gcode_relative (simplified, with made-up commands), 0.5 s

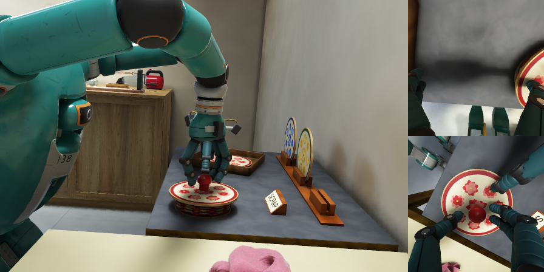R 463 -45 74, -1 1 -100, 76 65 0, 47, tips 0 -33 146, 12 32 147, -12 32 146. L 463 108 45, 0 6 -100, 1 -100 -6, 126, tips 0 95 132, 12 -93 134, -12 -94 134. Base. Camera 486 -883 338, -3 98 -20, 100 5 6

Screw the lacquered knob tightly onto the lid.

T1 G91 G1 X1.3 Y-0.6 Z0.3 A-0.2 B-1.1 C59.7 S47.3
